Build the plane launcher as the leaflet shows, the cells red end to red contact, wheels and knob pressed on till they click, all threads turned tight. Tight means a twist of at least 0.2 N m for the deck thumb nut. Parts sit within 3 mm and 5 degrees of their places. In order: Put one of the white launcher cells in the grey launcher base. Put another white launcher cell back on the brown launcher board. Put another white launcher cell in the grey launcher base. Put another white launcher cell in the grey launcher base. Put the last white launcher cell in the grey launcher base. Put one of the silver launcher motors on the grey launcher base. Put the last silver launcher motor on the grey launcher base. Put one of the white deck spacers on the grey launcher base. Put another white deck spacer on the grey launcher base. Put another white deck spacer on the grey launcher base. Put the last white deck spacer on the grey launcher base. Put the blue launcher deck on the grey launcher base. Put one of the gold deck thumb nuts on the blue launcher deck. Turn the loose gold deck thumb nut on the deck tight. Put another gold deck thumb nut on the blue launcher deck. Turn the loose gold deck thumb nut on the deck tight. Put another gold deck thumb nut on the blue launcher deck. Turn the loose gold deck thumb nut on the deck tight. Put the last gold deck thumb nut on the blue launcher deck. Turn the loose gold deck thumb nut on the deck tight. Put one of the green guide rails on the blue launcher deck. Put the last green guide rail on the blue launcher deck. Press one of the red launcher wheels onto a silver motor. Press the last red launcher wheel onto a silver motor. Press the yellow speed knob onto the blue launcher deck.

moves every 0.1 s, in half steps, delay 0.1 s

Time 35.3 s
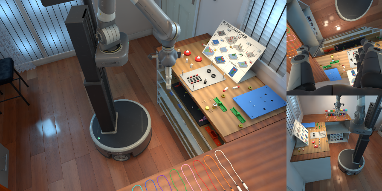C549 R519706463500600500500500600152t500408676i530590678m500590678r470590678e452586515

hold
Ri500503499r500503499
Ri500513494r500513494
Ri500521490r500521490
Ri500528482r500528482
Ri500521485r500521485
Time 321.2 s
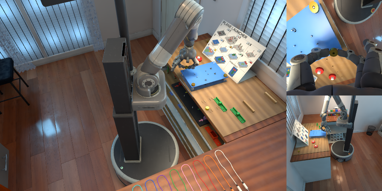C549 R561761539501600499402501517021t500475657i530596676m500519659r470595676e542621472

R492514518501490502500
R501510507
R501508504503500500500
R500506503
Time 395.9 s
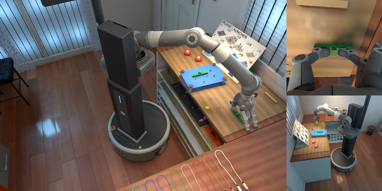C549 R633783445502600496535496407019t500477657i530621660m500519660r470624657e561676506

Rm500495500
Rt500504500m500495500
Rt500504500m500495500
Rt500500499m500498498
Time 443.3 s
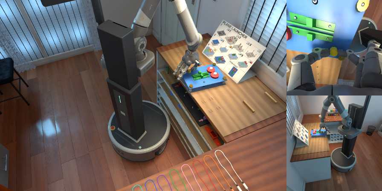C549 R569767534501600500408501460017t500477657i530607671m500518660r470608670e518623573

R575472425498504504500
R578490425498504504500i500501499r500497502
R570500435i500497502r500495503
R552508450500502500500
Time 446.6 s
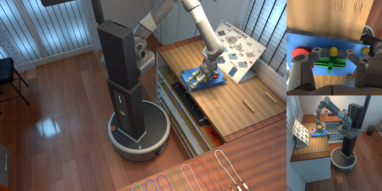C549 R592772512494600500407494463017t500477657i530620660m500518660r470620661e543640566

R500506500
hold
hold
Rt500507497i500502499m500489495r500502498
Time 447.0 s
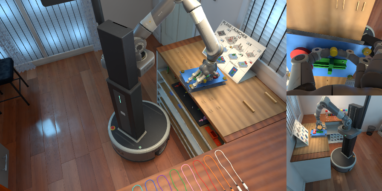C549 R592773512494600500407494463017t500477657i530620660m500518660r470620661e544641566

R500502500t500514493i500498502m500478487r500496503
R500508500t500520489i500495504m500469480r500492506
R500516500i500492506r500492506
R502518499t500520489i500492506r500492505
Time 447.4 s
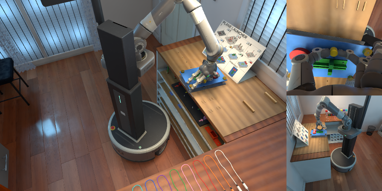C549 R592774512494600500407494463016t500478657i530617663m500518659r470615664e544641566

R499522498i500492505r500492505
R499526498i500492505r500492505
R499528498i500492505m500469481r500492505
Rt500519491i500492505r500492505
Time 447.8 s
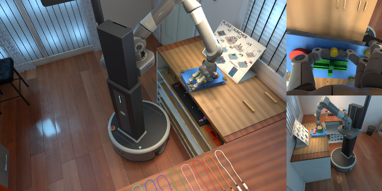C549 R592775512495600500407495463017t500478656i530608669m500518658r470609668e545641566

R499526498i500492504
Ri500492504r500492505
Ri500493504
R497524500
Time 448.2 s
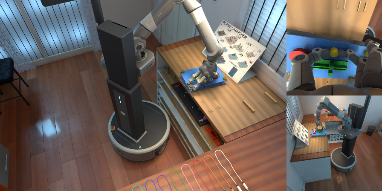C549 R593775512494600500407495463017t500478655i530599674m500519658r470609669e545642566

R497514500
R497502500
R497496500i500499500r500492505
R498494501r500492505
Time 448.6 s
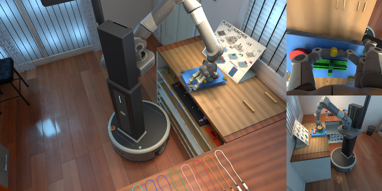C549 R592774512494600500407494463016t500478657i530595676m500518659r470606671e544642566

hold
R500496500
Rt500520488m500470479r500496502
hold
hold
R500496500
R500494500r500495502
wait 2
R500498500t500511495m500483491r500498501
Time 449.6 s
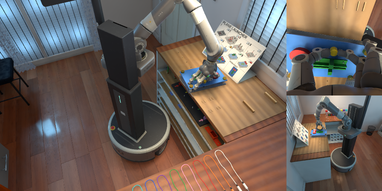C549 R592774512493600500407494463016t500478657i530595676m500517660r470602673e544641566

R500500500t500500499m500499500r500500501
R500502500t500498500m500501500
Rt500497500m500502500r500501500
Rt500496500m500502499
R498498501t500492501i500509496m500508499r500506496
R498478501t500489500i500517491m500514499r500510494
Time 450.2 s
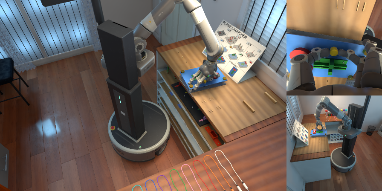C549 R592774512493600500407494463022t500475658i530595676m500521661r470603673e544641566

R496452501t500492500i500517491m500511499r500519486
R483428504t500496500i500516489m500506500r500513490
R468414506i500514489m500501500r500506495
R454414511i500512491
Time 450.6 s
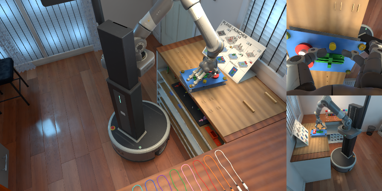C549 R591764512494600500407495463042t500466658i530612667m500532660r470616664e538635567

R446424514r500504496
R455442512i500504497r500506495
R467460507i500501499r500505496e451468489
R481478506
